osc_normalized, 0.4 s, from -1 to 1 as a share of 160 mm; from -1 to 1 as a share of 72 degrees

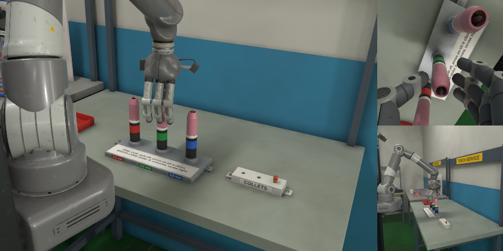R 491 112 149, -4 -2 -100, -84 -54 5, 41, tips 0 -32 176, 30 37 178, 0 32 180, -30 37 178. Camera -243 -601 570, 70 58 -41, 65 -76 3

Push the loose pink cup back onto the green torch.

[-0.037, 0.056, -0.001, 0.000, -0.003, 0.000, 0.64, 0.000, 0.039, 0.000, 0.000, -0.039, 0.000, 0.000, -0.084, -0.004, 0.000, -0.039, 0.000]
